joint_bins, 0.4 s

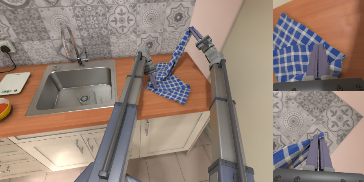R joints -19 231 232 117 -50 32, 962 310 1230, 39 85 35, 61 -52 60, 3. L joints 26 153 153 26 -110 18, 654 356 947, -13 -53 -84, -66 68 -32, 0. Torso joints 659. Camera 26 49 1611, 56 41 -72, 59 -81 0

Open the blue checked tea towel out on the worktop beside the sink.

125 130 130 143 128 114 0 128 128 128 128 128 128 16 128
